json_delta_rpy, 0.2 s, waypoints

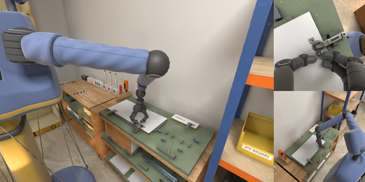R 659 -251 55, -9 -4 -100, -95 30 7, 13, tips 0 -18 159, 15 17 160, -15 17 160. Base. Camera 134 -1008 751, 51 76 -40, 83 -56 -1

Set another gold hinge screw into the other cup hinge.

{"arm": {"position": {"x": -0.6, "y": -14.7, "z": 27.5}, "rotation": {"roll": 0.0, "pitch": 0.1, "yaw": 1.0}, "grip": 0.09, "thumb": {"thumb_x": 0.0, "thumb_y": -0.2, "thumb_z": 0.1}, "index": {"index_x": 0.0, "index_y": 1.0, "index_z": -0.1}, "middle": {"middle_x": 0.0, "middle_y": 0.1, "middle_z": -0.1}}}
